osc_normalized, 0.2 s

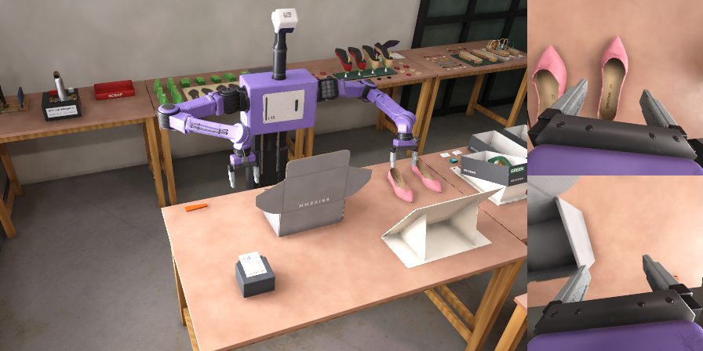R 417 -267 213, 18 1 -98, 6 -100 0, 94. L 377 532 133, 33 -6 -94, -17 -98 0, 94. Base. Camera 1868 -647 1255, -79 25 -56, 30 95 1

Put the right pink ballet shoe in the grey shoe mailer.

[0.000, 0.000, 0.000, 0.000, 0.000, 0.000, -0.99, -0.027, -0.046, -0.177, 0.041, 0.193, -0.014, -0.32, 0.000, 0.000, 0.000]
